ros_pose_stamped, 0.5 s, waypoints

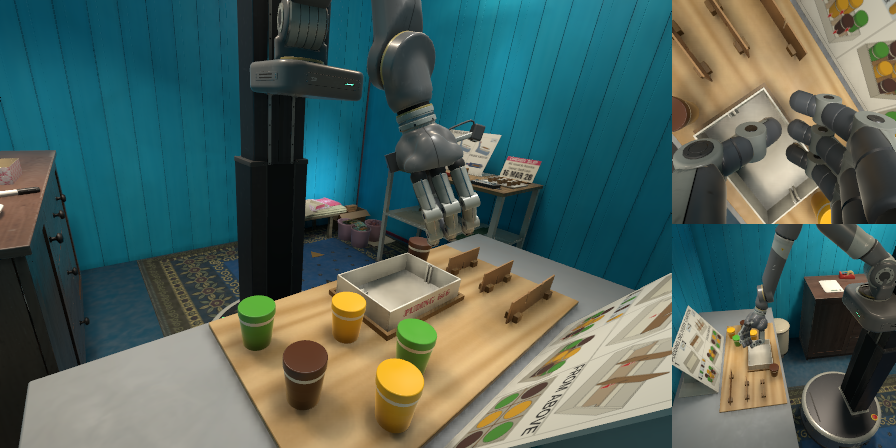R 626 -73 164, 36 21 -91, 75 -65 15, 5, tips 0 -15 173, 30 14 176, 0 14 176, -30 14 176. Base. Camera 880 -559 341, -70 63 -34, 65 76 8
pose: {position: {x: 0.6259, y: -0.0726, z: 0.1635}, orientation: {x: -0.882, y: -0.421, z: -0.213, w: 0.019}}
gripper: {position: 0.0050}
thumb: {thumb_x: 0.0000, thumb_y: -0.0146, thumb_z: 0.1725}
index: {index_x: 0.0303, index_y: 0.0137, index_z: 0.1763}
middle: {middle_x: 0.0000, middle_y: 0.0137, middle_z: 0.1763}
ring: {ring_x: -0.0303, ring_y: 0.0137, ring_z: 0.1763}
base: {forward: 0.0000, left: 0.0000, turn_left: 0.000}

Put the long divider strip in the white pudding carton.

pose: {position: {x: 0.7319, y: 0.0696, z: 0.0988}, orientation: {x: -0.736, y: -0.665, z: -0.117, w: 0.036}}
gripper: {position: 0.0164}
thumb: {thumb_x: 0.0000, thumb_y: -0.0210, thumb_z: 0.1754}
index: {index_x: 0.0303, index_y: 0.0190, index_z: 0.1779}
middle: {middle_x: 0.0000, middle_y: 0.0190, middle_z: 0.1779}
ring: {ring_x: -0.0303, ring_y: 0.0190, ring_z: 0.1779}
base: {forward: 0.0002, left: 0.0000, turn_left: 0.000}
